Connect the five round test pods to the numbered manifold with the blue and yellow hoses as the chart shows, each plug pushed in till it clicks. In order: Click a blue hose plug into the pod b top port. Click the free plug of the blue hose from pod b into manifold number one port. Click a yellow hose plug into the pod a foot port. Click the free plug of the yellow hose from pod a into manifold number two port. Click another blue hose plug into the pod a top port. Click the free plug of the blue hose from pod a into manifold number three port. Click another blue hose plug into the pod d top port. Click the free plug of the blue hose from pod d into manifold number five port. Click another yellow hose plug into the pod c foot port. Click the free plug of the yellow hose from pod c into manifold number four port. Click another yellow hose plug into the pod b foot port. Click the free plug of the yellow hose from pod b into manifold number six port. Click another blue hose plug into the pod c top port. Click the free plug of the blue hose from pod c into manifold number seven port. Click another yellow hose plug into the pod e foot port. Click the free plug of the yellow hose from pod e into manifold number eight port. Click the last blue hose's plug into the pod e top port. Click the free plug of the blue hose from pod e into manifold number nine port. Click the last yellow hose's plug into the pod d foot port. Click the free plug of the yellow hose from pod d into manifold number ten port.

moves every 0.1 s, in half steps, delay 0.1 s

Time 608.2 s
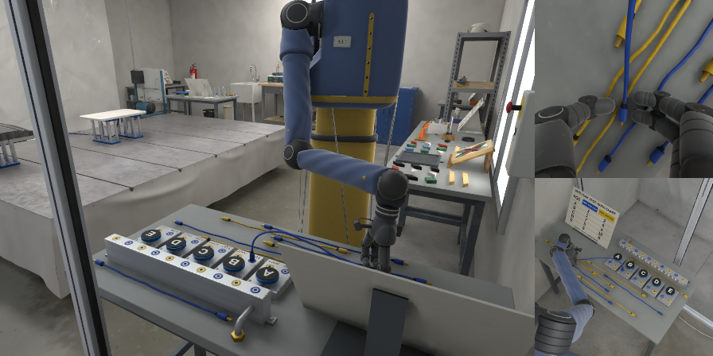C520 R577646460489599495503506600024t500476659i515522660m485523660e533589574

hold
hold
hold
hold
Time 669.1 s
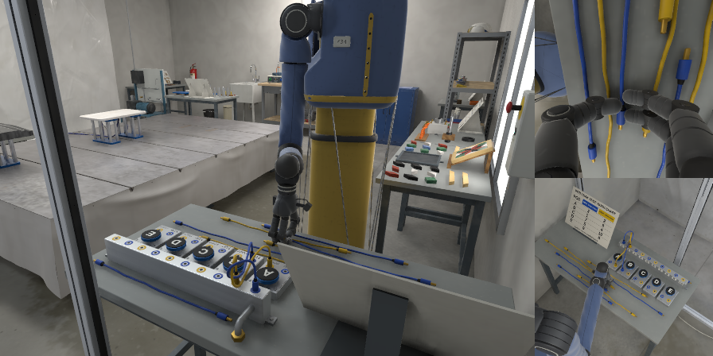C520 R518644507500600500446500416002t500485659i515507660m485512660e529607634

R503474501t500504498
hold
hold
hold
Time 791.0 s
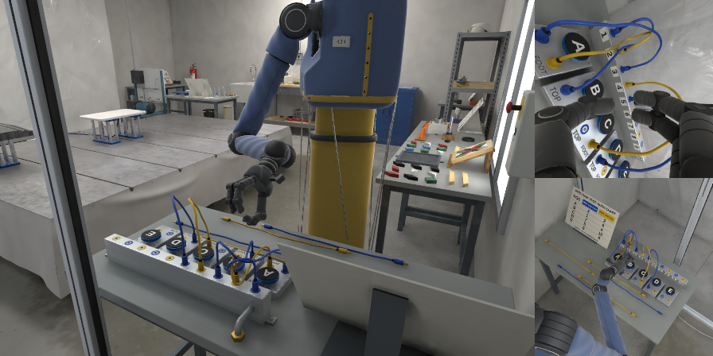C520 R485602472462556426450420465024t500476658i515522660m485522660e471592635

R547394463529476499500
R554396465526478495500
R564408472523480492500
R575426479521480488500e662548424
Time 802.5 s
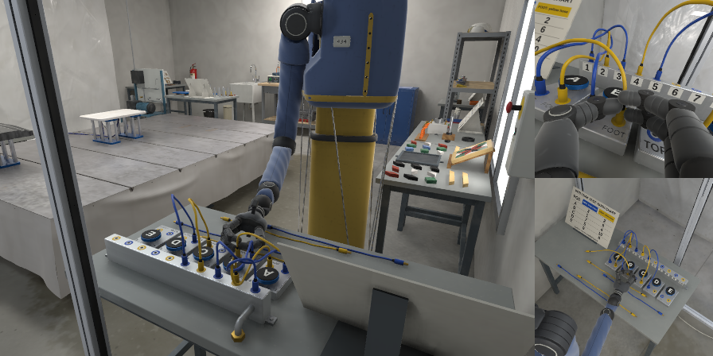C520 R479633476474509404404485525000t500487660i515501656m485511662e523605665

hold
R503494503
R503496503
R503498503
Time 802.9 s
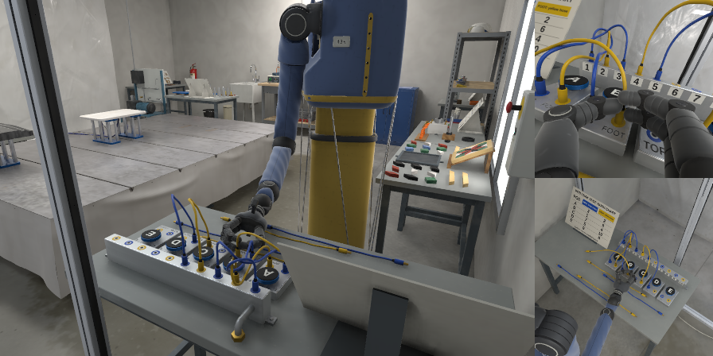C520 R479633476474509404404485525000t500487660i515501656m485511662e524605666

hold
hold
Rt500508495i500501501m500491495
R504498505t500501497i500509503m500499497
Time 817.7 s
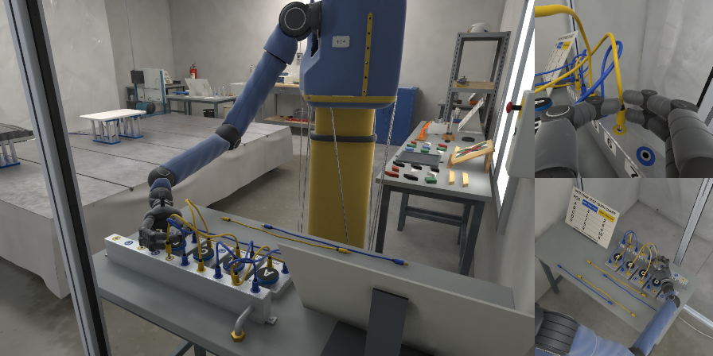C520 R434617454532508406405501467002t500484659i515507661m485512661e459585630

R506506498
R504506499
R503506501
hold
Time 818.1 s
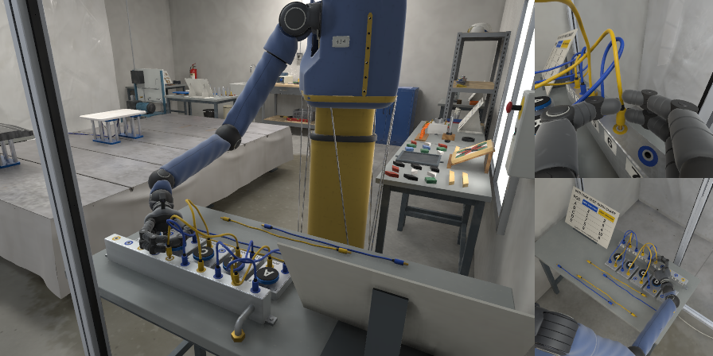C520 R434619453532508406405501467002t500485659i515507661m485512661e460585629

Rt500505498m500496498
Ri500495497
Rt500506497i500494497m500495497
R503500501
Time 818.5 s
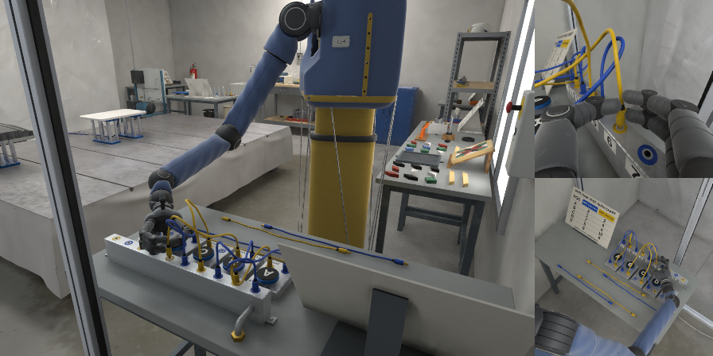C520 R434619454532508406405501468002t500485659i515507661m485512661e459585629

R504504505t500506497m500494497
R503508508t500507496i500493496
R504512505m500493497
R504514501t500508496
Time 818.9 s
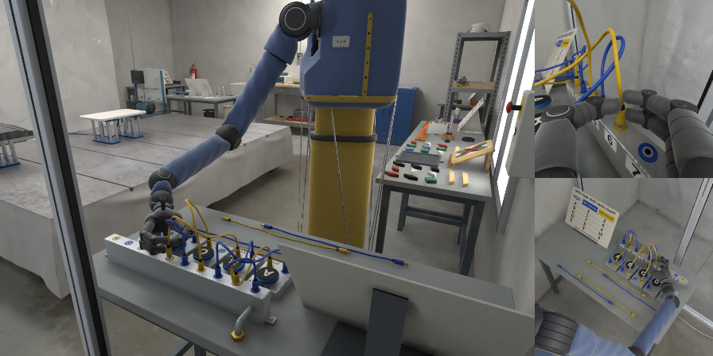C520 R434620454532508406405501468002t500485659i515506661m485512661e460585629

R503514503t500505497i500495497m500495497
R503516508t500504498m500496498
R502520506t500505497m500495497
R503524503t500504498i500496498m500496498
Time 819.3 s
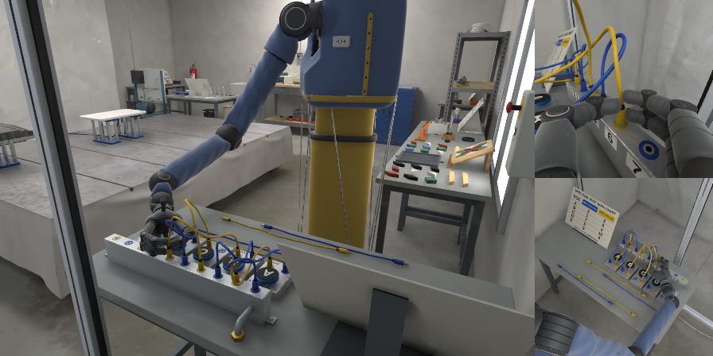C520 R434621454532508406405501468002t500485659i515506661m485512661e460585629

R503518501
hold
R503508503
R503498503
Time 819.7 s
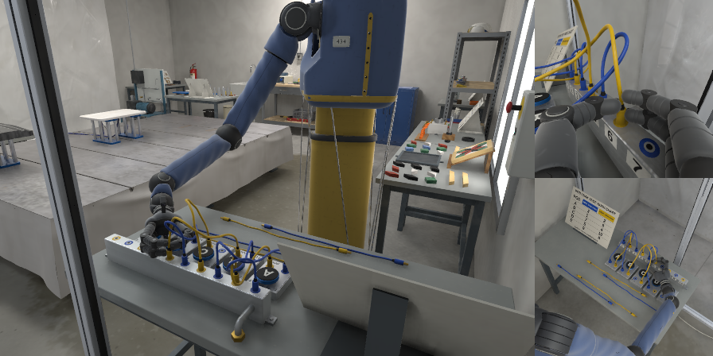C520 R434622454532508406405501468002t500484659i515506661m485512661e460585628

R503494503
hold
R503496503
R503500503
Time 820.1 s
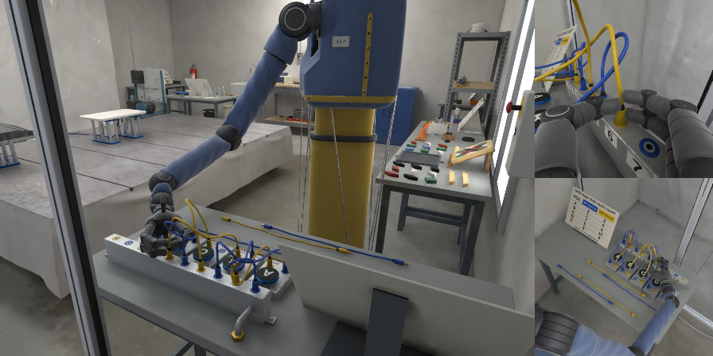C520 R434622454532508406405501468002t500484659i515506661m485512661e460586629

hold
hold
Rt500503498i500498498m500497498
Rt500499499i500505499m500503499
Rt500493500i500513499m500508499
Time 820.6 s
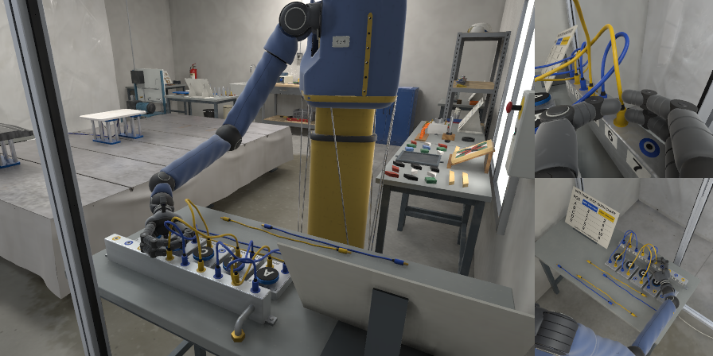C520 R434622454532508406405501468004t500484659i515508661m485513661e460585629

Rt500492500i500515499m500510499
Rt500492501i500512500m500508500
Rt500494500
hold
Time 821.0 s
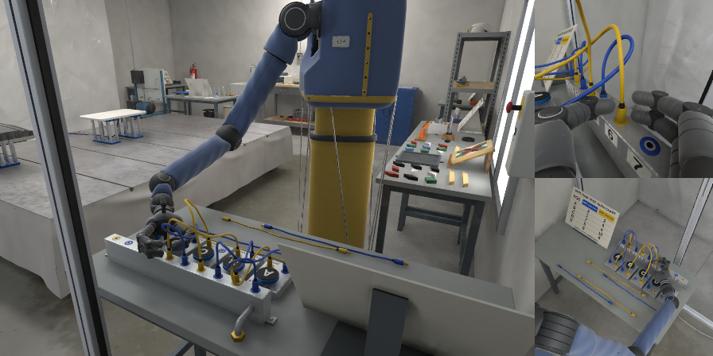C520 R434622454532508406405501468024t500475659i515522660m485522660e460586629

hold
hold
R501496504
Rt500501500
R500496506
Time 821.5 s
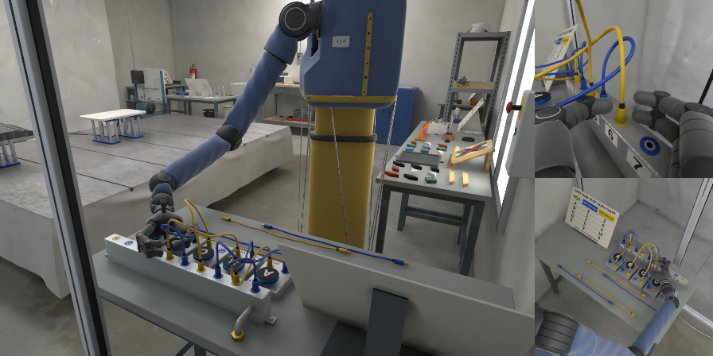C520 R434622454532508406405501468027t500473658i515523660m485523660e460585630

R499492515t500502500
R493488530t500502500
R481478549501502504500
R464464569503502509500e473486568
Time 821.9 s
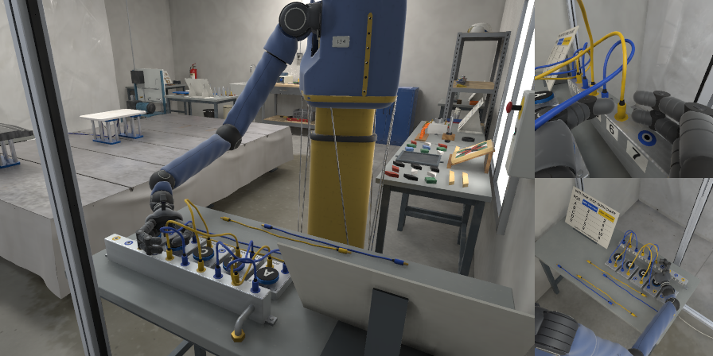C520 R432620460532509406405500468024t500476658i515523660m485523660e459586635

R450452583507504515500e461476585
R440440579510506522500
R451436578513508527500
R469438584515510531500
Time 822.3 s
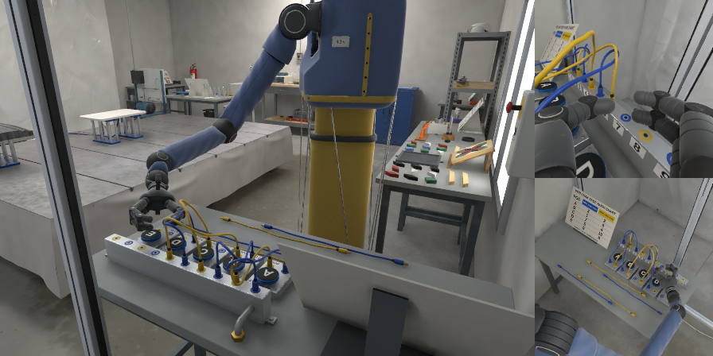C520 R421610476525520405405488472024t500476658i515523660m485523660e452580655

R499452591515510533500
R531468591515510533500
R555482587516510535500
R568490576518510534500
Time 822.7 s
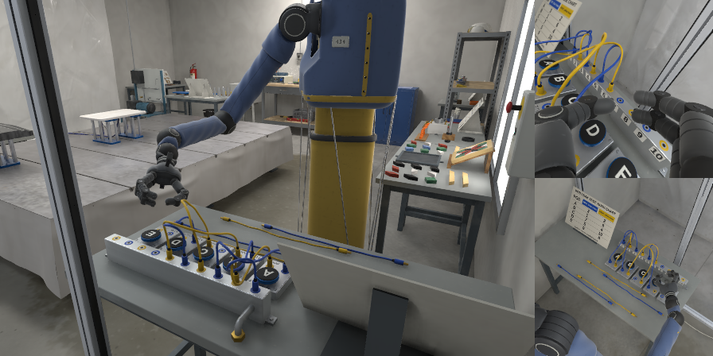C520 R424603495511536407408468477024t500476658i515523660m485523660e452576678

R575496565518510534500
R579500558520510533500
R581504553522508533500e527498550
R581502546521508531500e525500536
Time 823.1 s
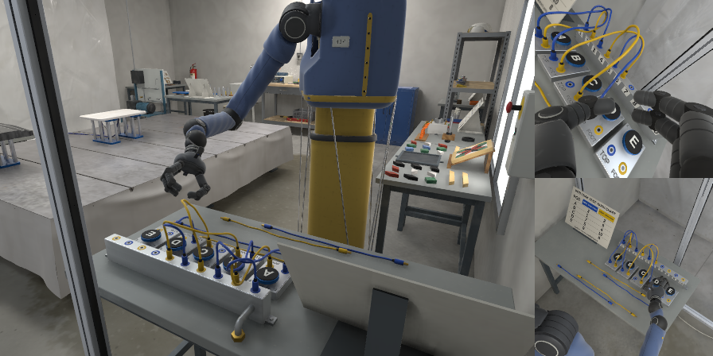C520 R439604508495549413417450477024t500476658i515523660m485523660e459575692

R584504543523508530500
R586506541527506529500
R587506538529504528500
R589506537530504526500
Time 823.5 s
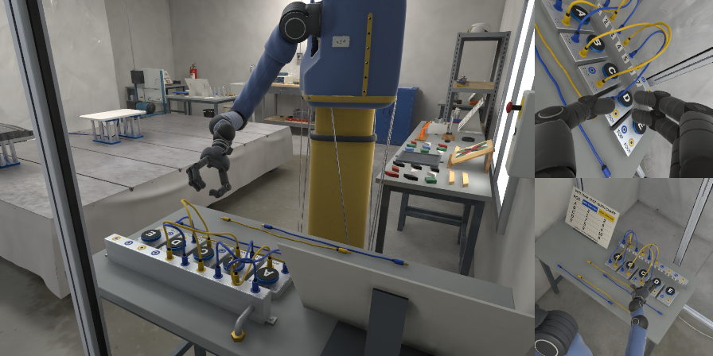C520 R455605517479561423428438470024t500476658i515523660m485523660e466578695

R594508534533502523500
R596506529536500519500e507522459
R598506526539498514500e498522444
R597506524539496510500e536546433
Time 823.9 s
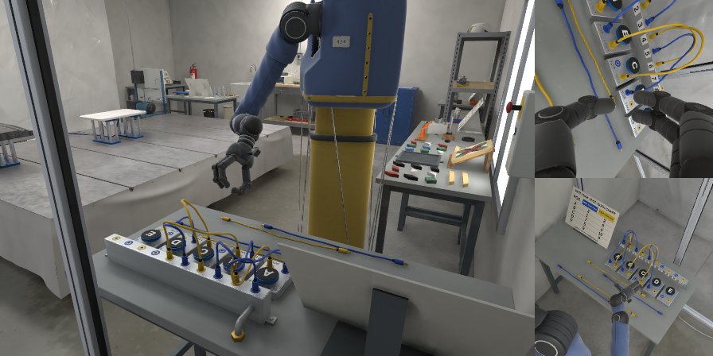C520 R474607524470574440436437455024t500476658i515523660m485523660e468582689

R588506517538494506500e602574434
R575506508532494502500e656590443
R572508505528494497500e664584448
R565510505528494495500e626560447
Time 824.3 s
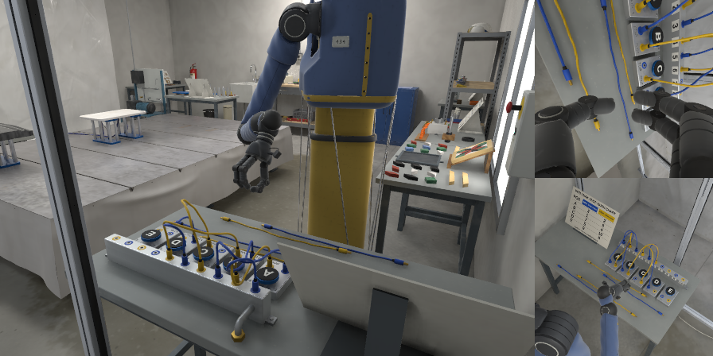C520 R489609528471585456440448439024t500476658i515523660m485523660e487594677

R565522505531490492500e611550441
R563536504533488487500e616544437
R556550502537488483500e628538435
R544556500534488482500e630530435
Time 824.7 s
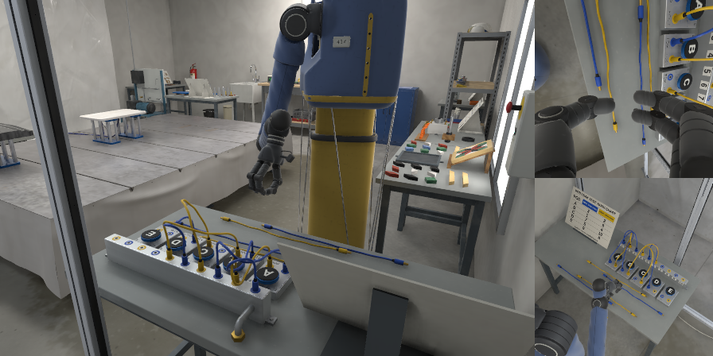C520 R501616530481595475442469425024t500476658i515523660m485523660e511603666

R534562499532486481500e617522435
R525564498531484479500e605516435
R516566499527486480500e584510438
R510558499522488484500e557504451
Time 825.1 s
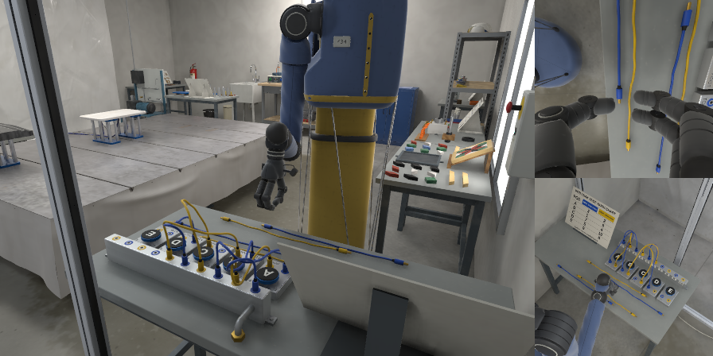C520 R507629530497600495448494415024t500476658i515523660m485523660e534607654

R504544501e524502477
R502524499
hold
hold
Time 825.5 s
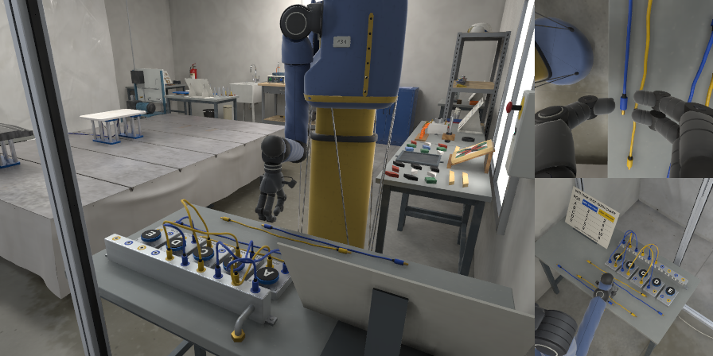C520 R507636531501600500450501413024t500476658i515523660m485523660e537607652

R503498501
hold
hold
R503508501
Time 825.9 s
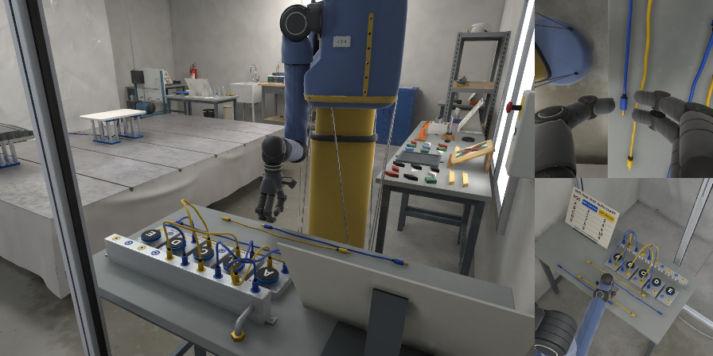C520 R507636530500600500450500413024t500476658i515523660m485523660e537607652

R501520502
R501528502
R501528502500500500500
R503528501
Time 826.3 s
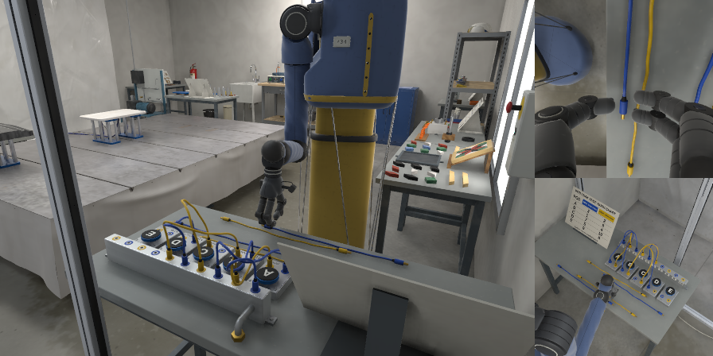C520 R507642531501600500450501413024t500476658i515523660m485523660e537607653

R503528503
R504520505
R505514509
R509508514
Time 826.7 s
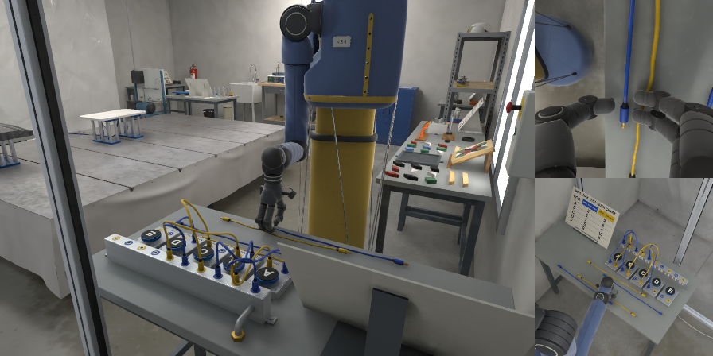C520 R507647531501600501450501413024t500476658i515523660m485523660e537607655

R513502519
R513498521
R513498519
R508502510
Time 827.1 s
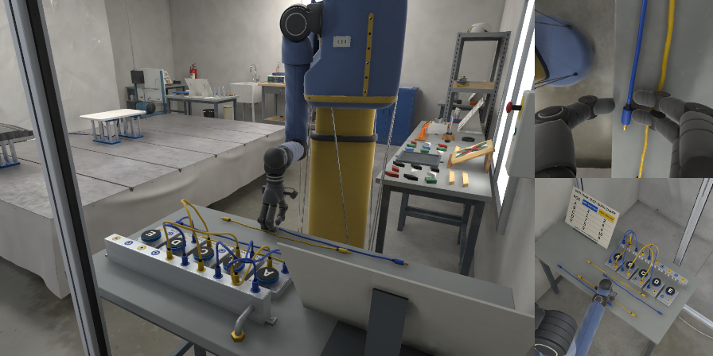C520 R509647535500600500450500413024t500476658i515523660m485523660e538606659

R502504499
R498502494
hold
hold
